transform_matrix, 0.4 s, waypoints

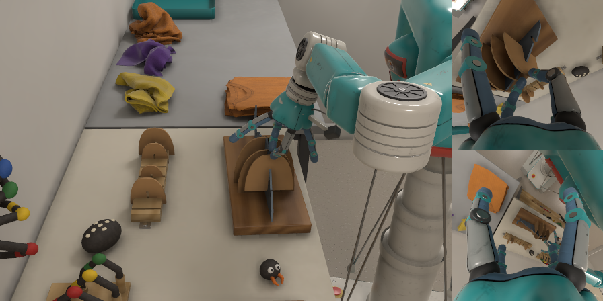R 248 -80 440, 0 0 -100, 0 100 0, 126, tips 0 -73 123, 72 0 123, 0 72 123, -72 0 123. L 384 267 152, 32 1 -95, -23 97 -7, 10, tips 0 11 122, 86 0 116, 0 -12 123, -85 0 117. Camera 333 1101 682, 15 -83 -54, -98 -18 1
right matrix: -1.000 -0.001 -0.002 0.248 -0.001 1.000 0.000 -0.080 0.002 0.000 -1.000 0.440; gripper: 0.126; thumb: 0.000 -0.073 0.123; index: 0.072 0.000 0.123; middle: 0.000 0.072 0.123; ring: -0.072 0.000 0.123
left matrix: -0.918 -0.234 0.321 0.384 -0.244 0.970 0.010 0.267 -0.314 -0.069 -0.947 0.152; gripper: 0.010; thumb: 0.000 0.011 0.122; index: 0.086 0.000 0.116; middle: 0.000 -0.012 0.123; ring: -0.085 0.000 0.117

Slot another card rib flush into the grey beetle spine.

left matrix: -0.918 -0.235 0.321 0.375 -0.245 0.970 0.010 0.264 -0.313 -0.069 -0.947 0.151; gripper: 0.000; thumb: 0.000 0.005 0.123; index: 0.096 0.000 0.108; middle: 0.000 -0.005 0.123; ring: -0.097 0.000 0.109
